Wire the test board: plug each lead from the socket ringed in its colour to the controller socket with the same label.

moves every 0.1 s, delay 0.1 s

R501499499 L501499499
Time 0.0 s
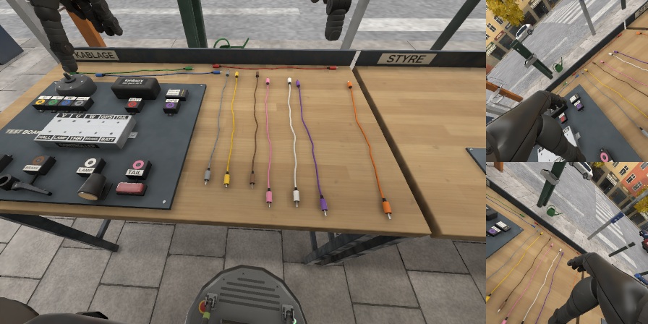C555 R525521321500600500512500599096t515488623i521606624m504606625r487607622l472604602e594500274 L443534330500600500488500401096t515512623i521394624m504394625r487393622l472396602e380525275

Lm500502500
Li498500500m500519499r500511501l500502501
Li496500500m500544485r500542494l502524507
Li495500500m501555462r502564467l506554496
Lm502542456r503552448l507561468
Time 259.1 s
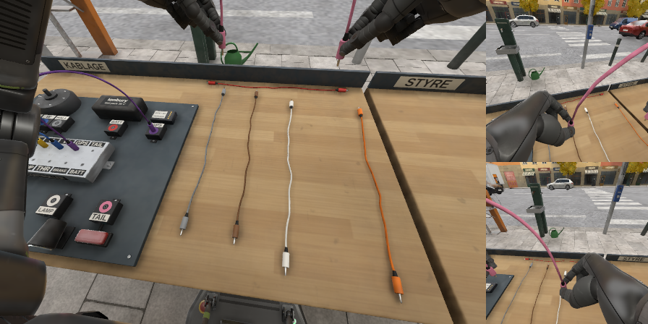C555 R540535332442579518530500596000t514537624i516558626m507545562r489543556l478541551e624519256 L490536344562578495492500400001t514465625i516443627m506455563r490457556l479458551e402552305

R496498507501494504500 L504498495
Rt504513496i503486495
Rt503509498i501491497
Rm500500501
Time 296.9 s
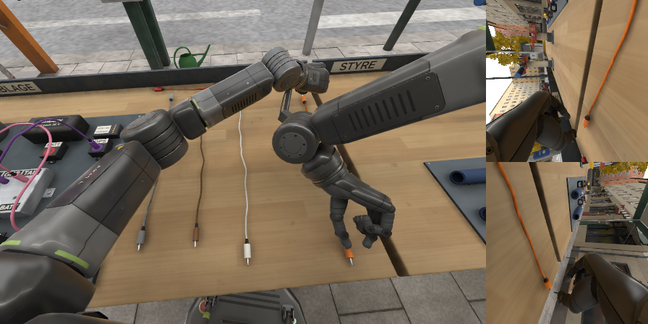C555 R551594272506567426600496504010t515529624i515564625m506544574r490540566l478539559e579511289 L550594385508567574400504507011t515472624i515435625m507456574r490459566l478461559e456572314

R499515499 L499516499
R499515499e502516508 L499515499
R500512500e507518507 L500512498
R500509499e508515505 L500509498
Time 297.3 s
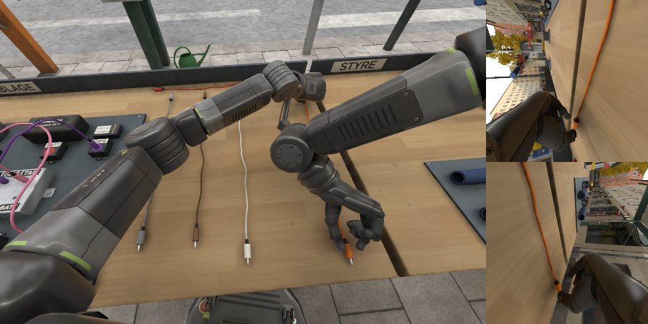C555 R551601272507567426600496505010t515529624i515564625m506544574r490540566l478539559e578516293 L550601385507567574400504506011t515472624i515435625m507456574r490459566l478461559e457575313

R500507499e505509503 L500506499
R499505499 L499505499e501501500
R499503499
Lt503500500i500501500
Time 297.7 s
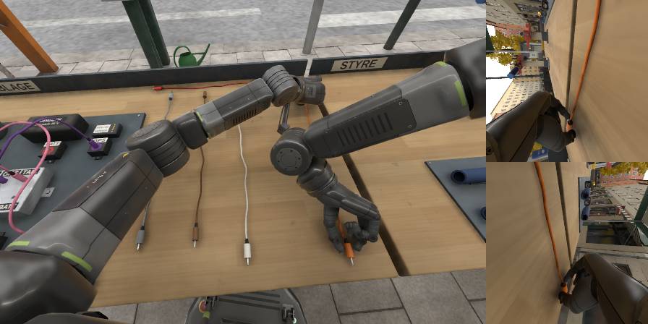C555 R551603272506566426600496505010t513529624i515564625m506544574r490540566l478539559e579520294 L550603385507566575400504506011t513471624i515435625m507456574r490459566l478461559e456577312

Rt504499501 L499503500
Rt503501501i500498500 Lt503497500i500502500
Rt503504500i501496500 Lt503496500i501505500
Rt503504500
Rt503505500i501494500 Lt503495500i501506500
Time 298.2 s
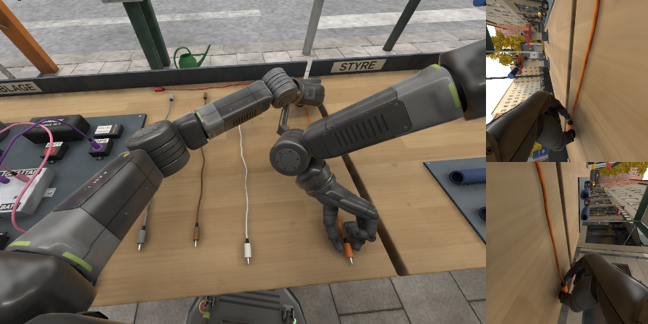C555 R551603272507566425600495505009t512530624i515564626m506544574r490540566l478539559e579521295 L550603385508566575400504506009t513470624i515435626m507456574r490459566l478461559e457577313

R500503499501500501500i501494500 Lt502495500i501507499
Rt502505500i501493500 Li501507499
Rt502505500i501491499 Lt502495500i501508499
Rt502505500i501491499 Lt502495500
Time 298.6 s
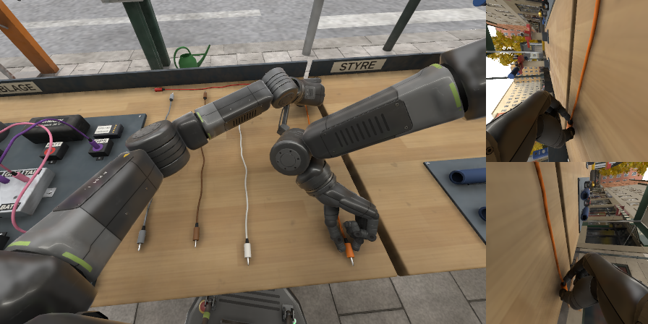C555 R552603273507566425600495505003t513535624i515561627m506543574r490540566l478539559e579520295 L551603385508566575400505506004t513466624i515438626m507456574r490459566l478461559e457577313

Rt502501500i501494499 L498503500499499501500t502495500i501508499
Rt502505498i502491497m500500499 Lt502499500i501506499
Rt502509496i502487495m500500497r500500497l501500497 Lt502495498i501509497r500500499
R499504498t503512496i503484494 Lt502491497i502513496m500500497r500500497l501499498
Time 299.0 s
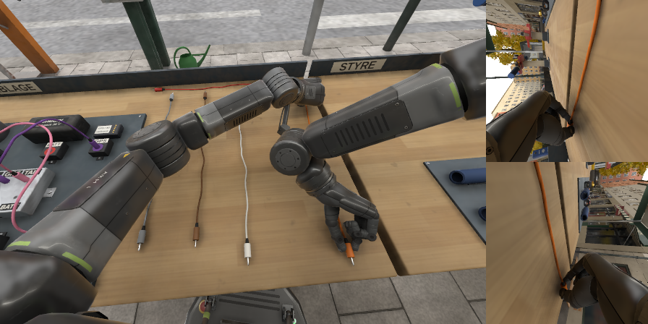C555 R552603273507566425600495505001t514536624i515560627m506544574r490540566l478539559e579520295 L551603385508566575400505506002t513464625i515439627m507456574r490459566l478461559e457577313

R499503498m500500497r500500497 Lt503488496i503516495
R498500499t502510497m500500497r500500497l501501498 L498500500m500500497r500500497l501499497
R498496500m500500497l501501498 L497496499m500500497r500500497
R498491500m500500497r500500497l501501498 L497491498t502489497m500500497l500500498
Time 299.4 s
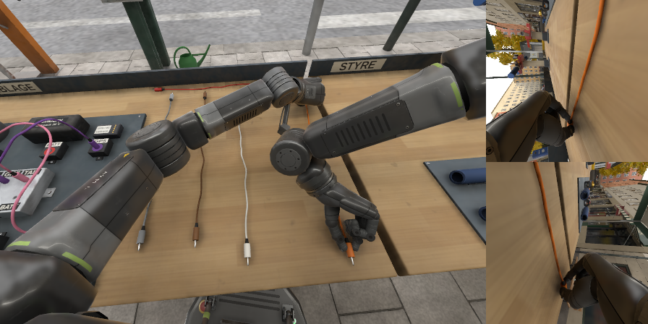C555 R551603272507567426600496505000t514537624i516559626m506544570r490540562l479540556e579520294 L550603385507566574400504506000t514463624i516441626m507456571r490459563l479460557e457577313

R499487500t502509497i502488496m500500497r500500497l500500498 L498486497t501488496m500500497r500500497l500500498
R500489499t501505499i501492498m500500497l500500498 L499488497t501492498i501510497m500500497l500500498
R500495499i501493498m500500497r500501498l500501498 Lt500494498i500506498m500500497r500499497l500499498
Rm500500499l500501500 Lt501493498
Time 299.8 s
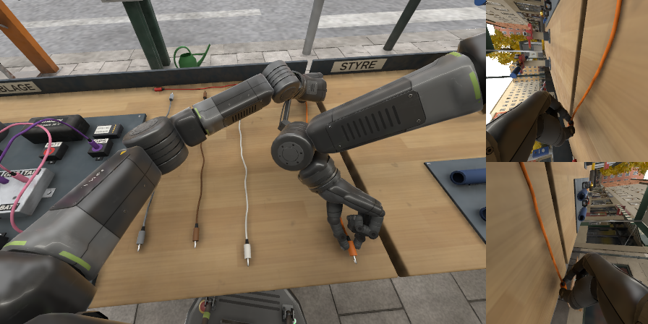C555 R551599272506567426600496505001t514535624i516558626m506544566r490540559l479540553e580517292 L550599384507567574400504506001t514464625i516442626m507456567r490459560l479460554e456575313

Rr500502500 Lr500499499
Ri500494498m500500501 L500499499m500500501r500500501
hold
hold
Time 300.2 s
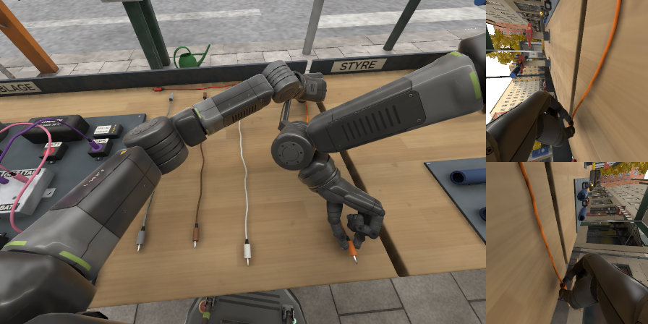C555 R551599273506567426600496505002t514534625i516558626m506544566r490542559l479541553e580517292 L550599384507567574400504506001t514465625i516441626m507456566r490459559l478459553e456575313

L500499499
hold
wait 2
R499488499501501500500t501509497i501492497 L500488498499499500500t501491497i502509497
R500476499503502501500m500500499 L500477498497497501500t501490497m500500499r500499499
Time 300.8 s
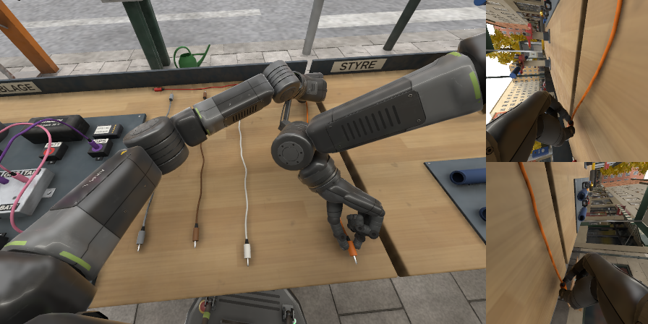C555 R551599272506567426600496505001t514535625i516558626m506544566r490542559l479541553e580517292 L550599384507567574400504505001t514465625i516441626m507456566r490459559l478459553e456575313

R500466500505504502500r499500499l500500499 L500465498495496502500m500499498r500499498l500500499
R501462499506504502500m500501498 L499461498494495502500i501509497
R502459500508504501500 L495458499492492501500
R504459502509502501500e510467469 L489459499490489501500
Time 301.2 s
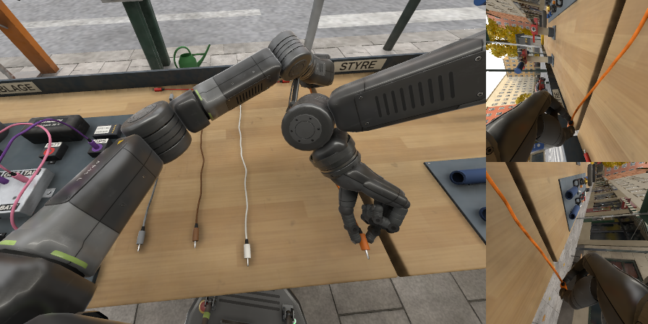C555 R551586273501572431600499500001t514535624i516558626m506545565r490542558l478541553e585508285 L550586384501572569400502499001t514464624i516442626m507455565r490458557l478459552e459567314

R506462504512500501500e506465465 L482461498488486500500
R508464504514498500500e507469464 L475464498486483499500
R509467505515497500500e511477466 L469467498485480497500
R510469507516496500500r500501499l500500499 L466469499484478496500
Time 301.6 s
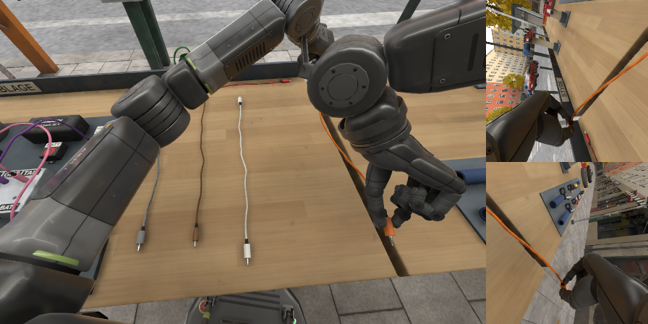C555 R555571275500584445600500500001t514535624i516558626m506545564r489542558l478541552e589495271 L542571383488583554403501478001t514464624i516442626m507455565r490458557l478459552e461556316

R510471509516495500500 L464471498484478494500
R510472511517493500500 L464471495485478493500
R509473513517492501500 L462473492486478492500e481484502
R509474515517491501500e518501480 L461473491486478491500
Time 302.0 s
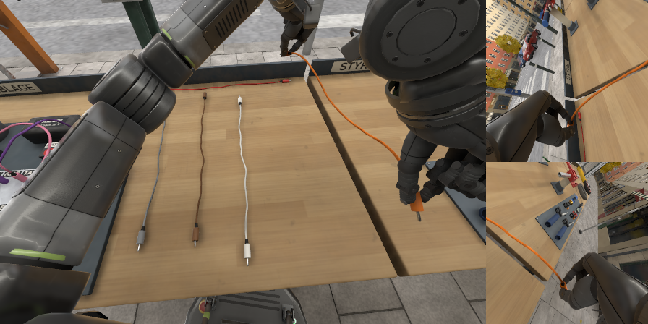C555 R559560281503594467600500508001t514535624i516558626m506545564r490543557l478541552e595489258 L527560380483594529414501448001t514464624i516442626m507455565r490458557l478459552e457548316

R508475517516490502500e519506484 L460474489487478490500t501489497i501510497m500500499r500499499l500499499
R508477520516488502500t502510497i502490497m500500499 L460477487488478489500t501490497i501509497
R506477522516486503500t502509498i502491498 L460477484489478488500t501489497i502511497
R503478524516485504500t502510497 L461478482489479487500t501487496i502513496m500500499
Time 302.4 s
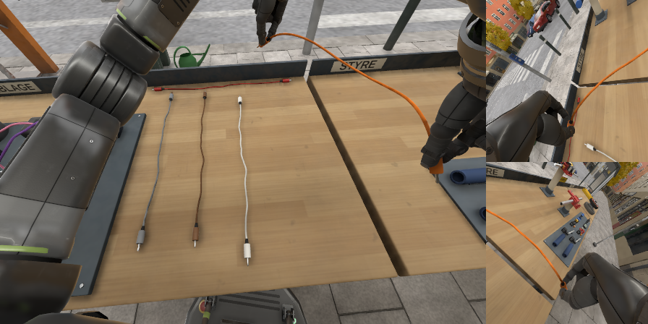C555 R563550289503599489597500523001t514535624i516558626m506545564r490543557l478541552e602490250 L511550375492599508435501424001t514464624i516441626m507455564r490457557l478458551e446544317

R500480527517484506500t502511496i501489496r500500499 L463480479490480486500t501485495i502515495
R497483529517482507500t502513496i501486495 L466483477491481485500t502484494i503516494
R495485532516480508500t502514495i502485494m500500499 L469485474492481484500t502482493i503518493
R492486533515479508500t502516494i503484494e523525504 L471486472493482484500t502481493r499500499
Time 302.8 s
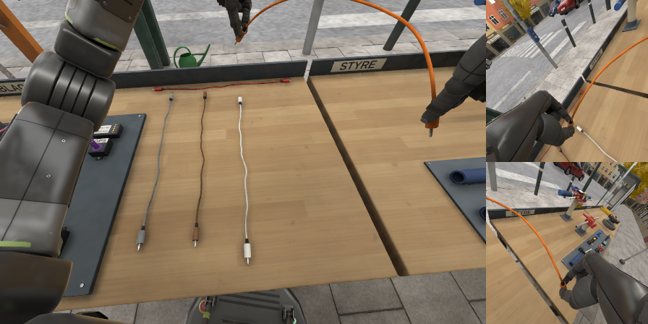C555 R563542302493599512589501546001t514536624i516558626m506545563r490543556l478541551e610495246 L498542366513599495459501409000t514464624i516442626m507455563r490457556l478458551e433546316

R490487534514478509500t502518493i503482493e523531509 L475487472494484484500e468509492
R487488533514478511500t503518494l500501499 L480488474495486484500t503482493e466504490
R483490531512478512500t503517494 L487491475495489485500e471505490
R478492528511477512500 L493492476496491485500
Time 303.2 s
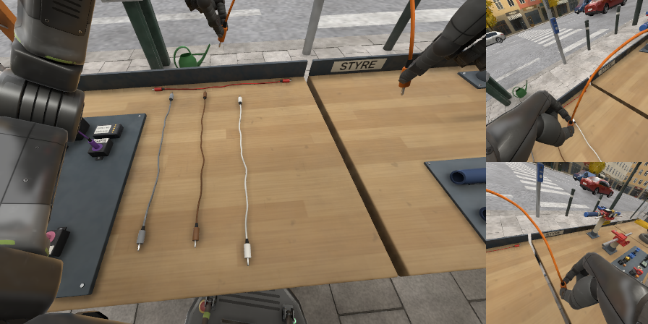C555 R557537317474593525570500571000t514536624i516558626m506545563r490543556l478542551e619505248 L489538355537593494481501402000t513463624i516442626m507455563r489457556l478458551e419551313

R474495526509476512500 L499494478497493486500t502487496i502513495
R472497525508476512500 L503496481498495486500t502489497i502511496
R471497525507477512500 L504496482498496487500t502491497i502509497
R473497524505479512500 L504497483499497488500
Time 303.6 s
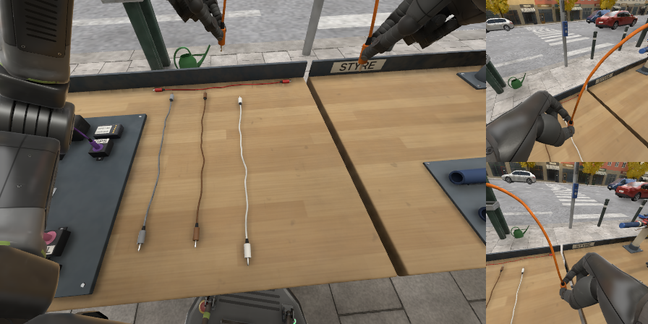C555 R546535328451584523543500591000t514536624i516558626m506545563r490543556l478542551e623514251 L490535347555583495491500400001t514464624i516442626m507455563r489457556l478458551e413556310

R476497520503482511500 L503497484499497489500
R480497516502485510500 L502497487499498491500t501490497r500500501
R488498509502491506500 L501497492499499495500
R495499503t503515495i503485495l501500500
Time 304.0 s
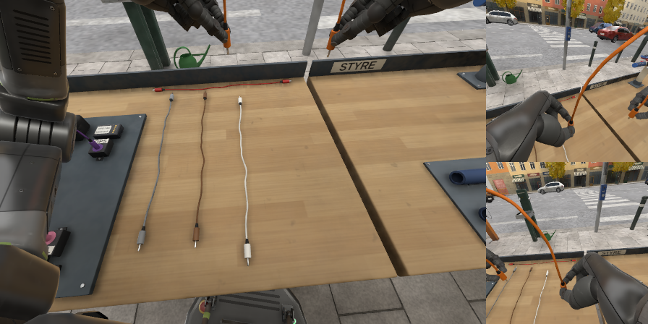C555 R537534336435575513520500598000t514536624i516558626m506545563r490543556l478542551e623520257 L492534341567575496495500400001t514464624i516442626m507455563r489457556l478458551e410560309

Rt502510497i501490497
Rt502508498i501492498
Ri501491497
Rm500500501l500499501
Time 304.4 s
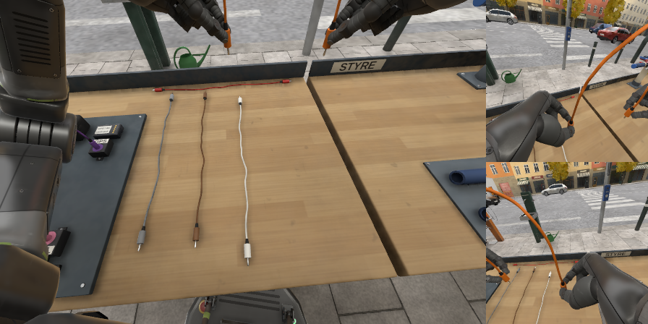C555 R536534336435574513519499598001t514536624i516559626m506545563r490543556l478542551e623520258 L492534341567574496495500400001t514464624i516442626m507455563r490457557l478458551e410561309

hold
R499500498 L500500500
hold
hold
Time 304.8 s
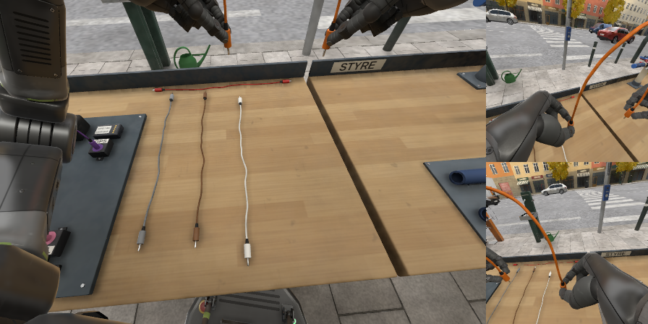C555 R536534336435574513519500598001t514535624i516558626m506545563r490543556l478541551e623520258 L492534341567574496495500400001t514464624i516442626m507455563r490457557l478458551e410561309

hold
hold
hold
B499502500
B497506501
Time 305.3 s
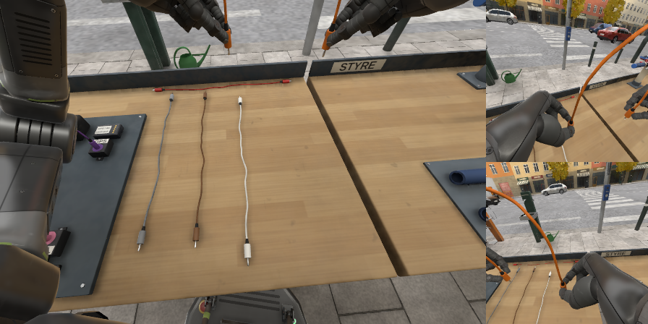C555 R536534336434574513519500598001t514535624i516558626m506545563r490543556l478541551e623521258 L492534341567574496495500400001t514464624i516442626m507455563r490457557l478458551e410561309

B495513503
B492521505
Lt502490497i500508497m500500501 B488529507
B485535508
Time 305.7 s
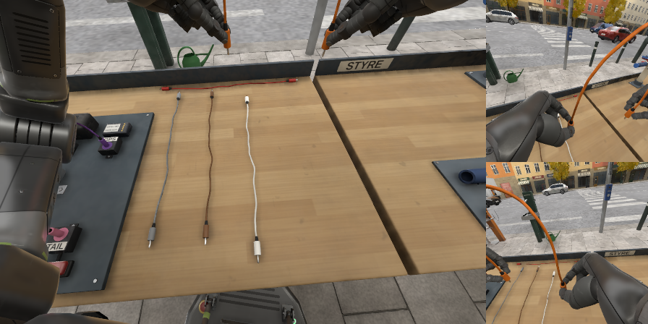C555 R536534336434574513519500598001t514535624i516558626m506545563r490543556l478541551e624520258 L491534341567575496495500400001t514464624i516442626m507455563r490457557l478458551e411561309

B483540509
B481546510
B479550511
B477555513
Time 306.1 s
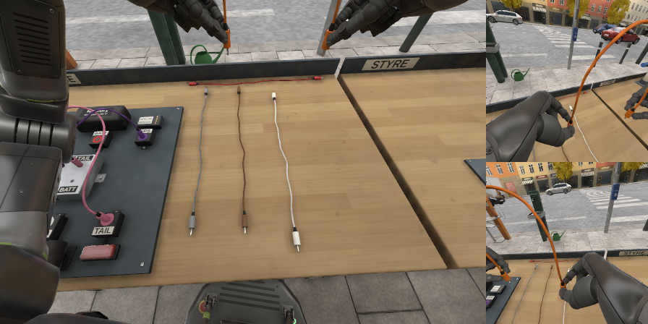C555 R536534336434574513519500598001t514535624i516558626m506545563r490543556l478541551e626520258 L492534341567574496495500400001t514464624i516441626m507455564r490457557l478458551e413561310

B475558514
B474561514
B473563514
B473566515
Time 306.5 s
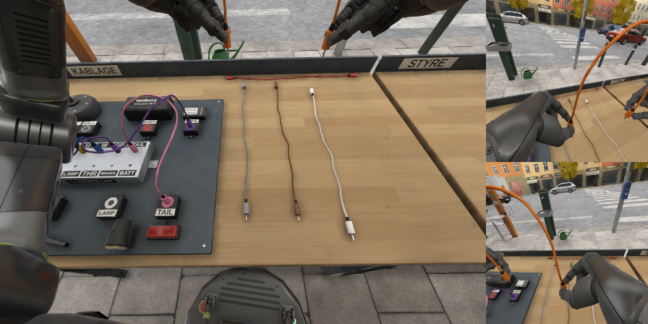C555 R536534336434574513519500598001t514535624i516558626m506545563r490543556l478541551e627520258 L492534341567574496495500400001t514464624i516441626m507455564r490457557l478458551e414561310

B473565515
B472565515
B472564514
B474563514
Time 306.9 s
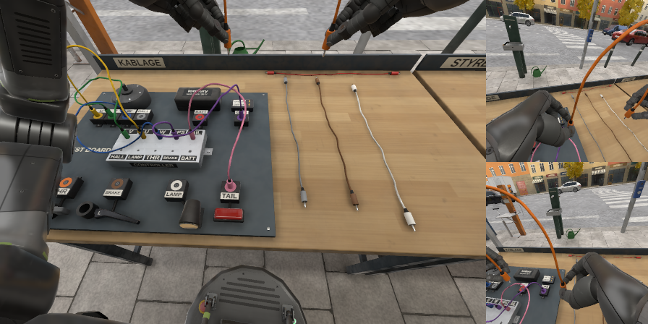C555 R536534336435575513519500598001t514535624i516558626m506545563r490543556l478541551e627520258 L492535341567574496495500400001t514464624i516441626m507455564r490457557l478458551e415561310

B475560514
B476557513
B478553512
B480547511
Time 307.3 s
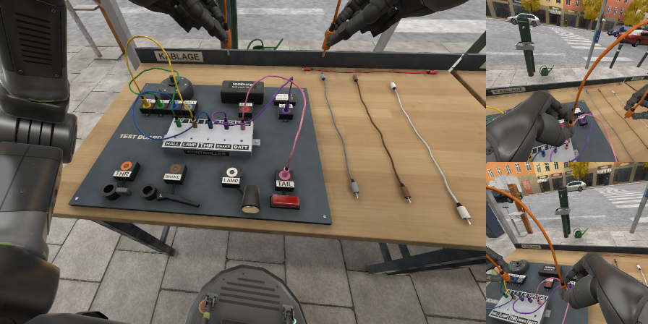C555 R536534336435575513519500598001t514535624i516558626m506545563r490543556l478541551e627521258 L492534342567574496495500400001t514464624i516441626m507455564r490457557l478458551e414561310

B482542510
B485536508
B488530506
B490524505
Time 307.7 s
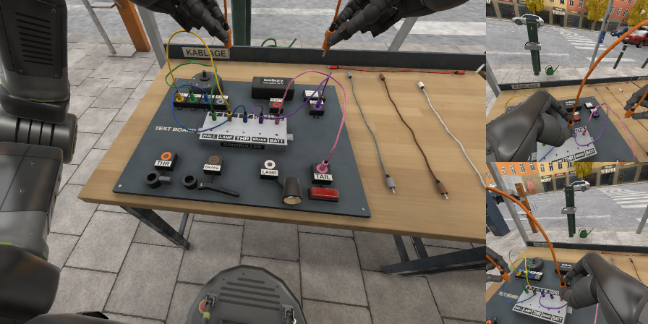C555 R536534336435575513519500598001t514535624i516558626m506545563r490543556l478541551e626521259 L492534342567574496495500400001t514464624i516441626m507455564r490457557l478458551e413561310

B493517504
B496509503
hold
hold
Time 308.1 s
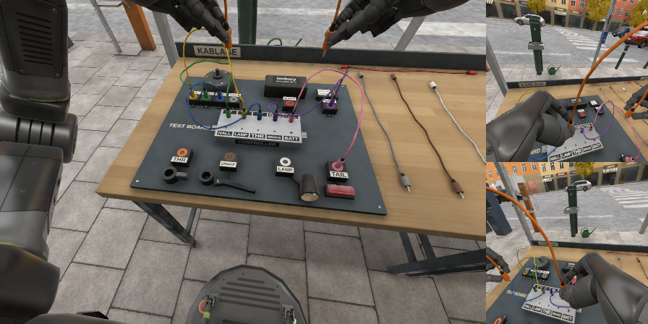C555 R536534336435575513519500598001t514535624i516558626m506545563r490543556l478541551e624521258 L492534342567574496495500400001t514464624i516441626m507455564r490457557l478458551e412561309

hold
hold
R497498498500499500500
hold
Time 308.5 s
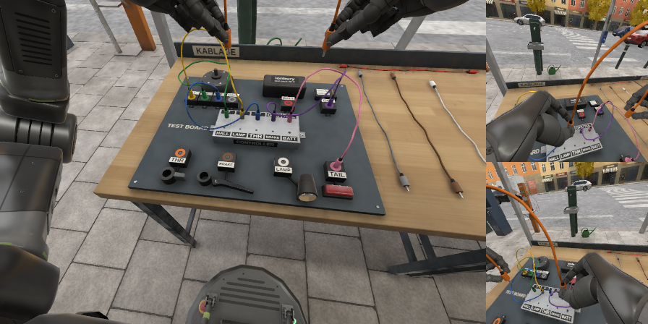C555 R536534336434574513519500598001t514535624i516558626m506545563r490543556l478541551e623521258 L492534341567574496495500400001t514464624i516441626m507455564r490457557l478458551e410561308

hold
Rt501510497i501492498
hold
hold
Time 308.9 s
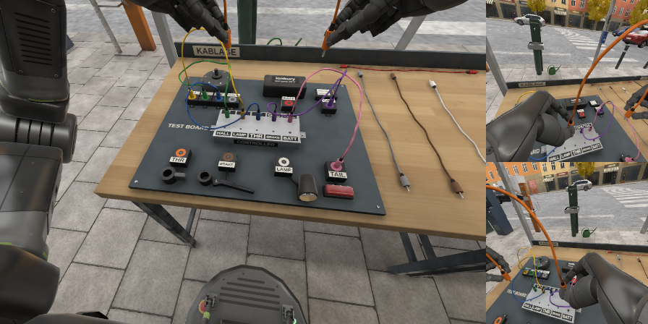C555 R536534336434574512518500598001t514536624i516559626m506545563r490543556l478541551e623521258 L492534341567574496495500400001t514464624i516441626m507455564r490457557l478458551e410561309

hold
hold
hold
hold
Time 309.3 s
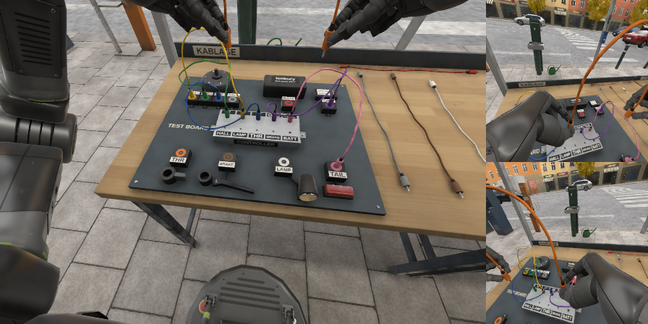C555 R536534336434574512518500598001t514536624i516559627m506545563r490543556l478541551e623521258 L492534341567574496495500400001t514464624i516441626m507455564r490457557l478458551e410561309

R490510498500498500500 L491509495
R480522498500497500500t502508497r500500501l501500500 L481520491500501500500
R471533497500496500500t502507498 L472529488t501491497i501508498l501501501
R466538497500495500500m500499501l501500501 L467534487501502501500
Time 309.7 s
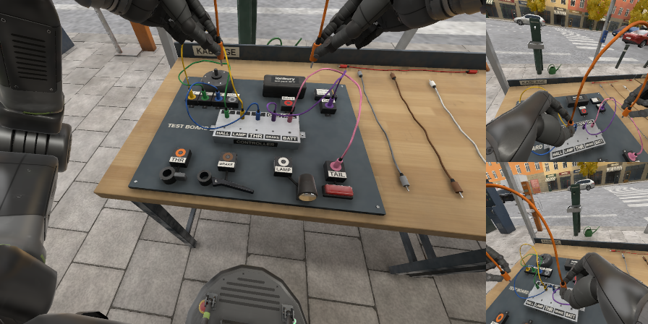C555 R531540336434574510515500599001t514536624i516559627m506545563r490543557l478541551e622521260 L487540339567574496494500400001t514464624i516441626m507455564r490457557l478458551e406565306

R463543497500494500500i501492497r500500501e489506522 L464538485m500501501r500500501
R463546497500494500500t501507498 L463541484500502501500t501492498
R467545496500495500500i501493498m500500501 L462542483500502500500t501493498
R474543497500496500500 L463542484500502500500r500501501l500500501
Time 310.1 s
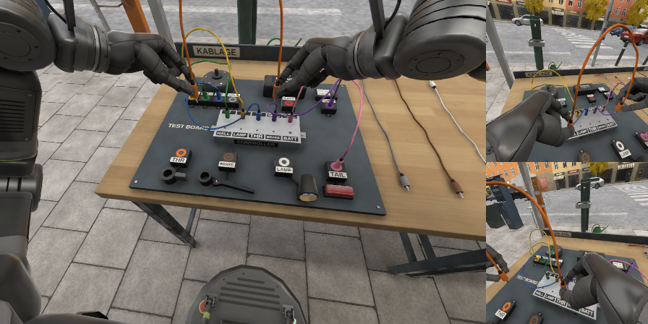C555 R516559335433574505507500600001t514536624i516558626m506544564r490543558l478541552e618524269 L473557333566575495492501400000t514464624i516441626m507456565r490457558l478459552e391577291

R483538498500497500500m500500501l500500501 L468541485500502501500i501508498
R490529498 L474539488m499500501
R497516499e497507505 L482537491500501501500e486513458
R500506499e499499501 L488535493l501500500
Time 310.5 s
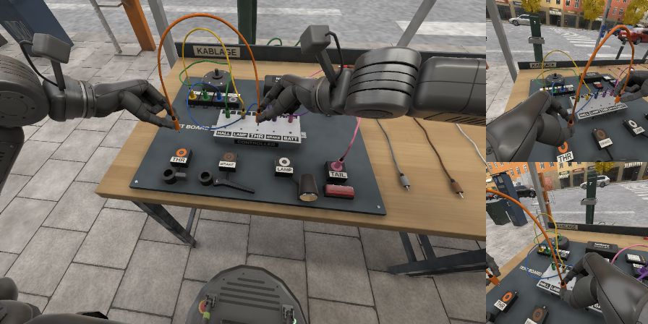C555 R509573334433575502503500600001t514536624i516559626m506544565r490543558l478541553e614532277 L460573328566575494490501401000t514464624i516441626m506456565r490458559l478459553e377582267

Re501498499 L494528496
L498521498
L500512499
hold
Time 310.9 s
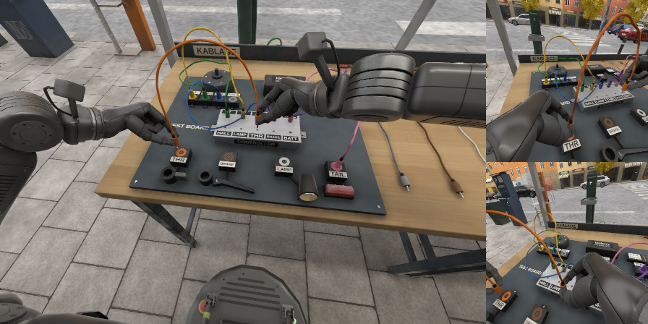C555 R509574334433575502504500600001t514536624i516559626m506544565r490543558l478541553e614532278 L457584327565575494489501401000t514464624i516441626m506456566r490458559l478459553e376588257

hold
hold
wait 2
R502498499 L502498498
hold
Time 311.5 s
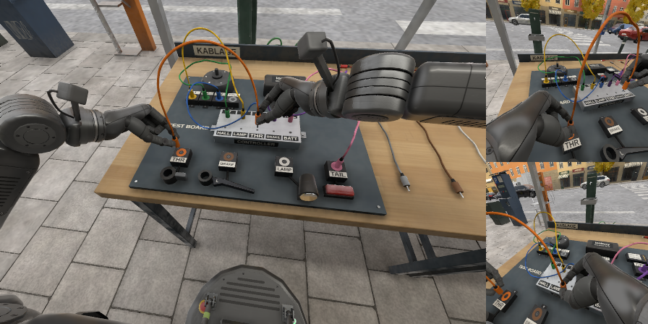C555 R509574334433575502504500600001t514536624i516559626m506544565r490543558l478541553e614532278 L457585327565575494489501401000t514464624i516441626m506456566r490458559l478459553e376589256

hold
hold
R501498499500499500500 L501503500
L501506501
L500507500
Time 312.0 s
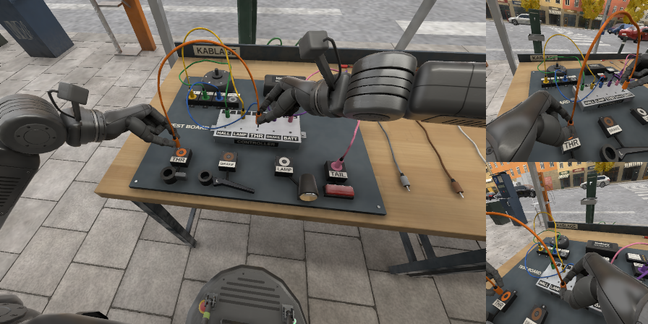C555 R510574334433575502503500600001t514536624i516559626m506544565r490543558l478541553e614531277 L458585327565576494489501401000t514464624i516441626m506456566r490458559l478459553e376589256

L500506499
R500499498 L501505499
L501506499
hold
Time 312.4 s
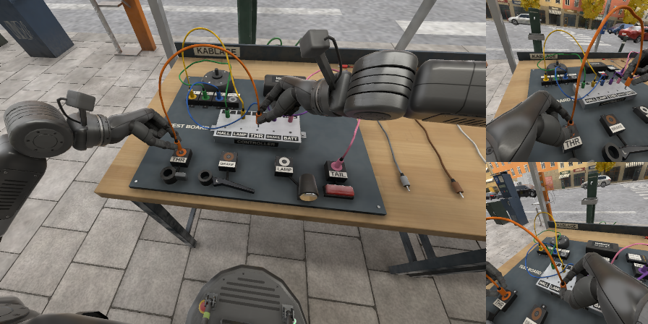C555 R510573334433575502503500600001t514536624i516559626m506544565r490543558l478541553e614531277 L458588327565575494489501401000t514464624i516441626m506456566r490458559l478459553e377590255

R501499499 Lt500493498
Lt500491497i502509497
Lt499493498i501508498
Lt499491497i501509497
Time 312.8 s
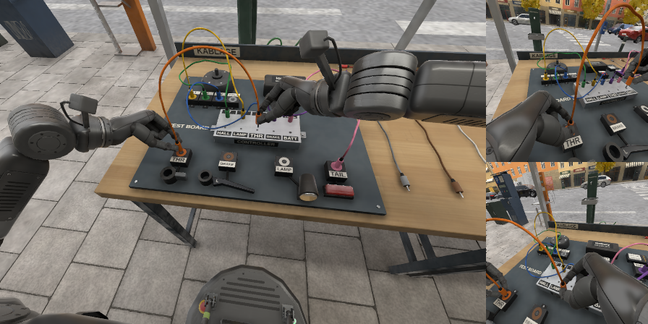C555 R510574334433575501503500600001t514536624i516559626m506544565r490543558l478541553e614531277 L457589327565575494489501401000t514464624i516441626m506456566r490458559l478459553e377591254

Lt500490497i502510497m500500499r500499499l500500499
L501500499501499500500t501485495i503515494
L501501498503498501500t502481493i504519493m500499498r500499498
L500503497503498501500t501482494i502517494l500499499
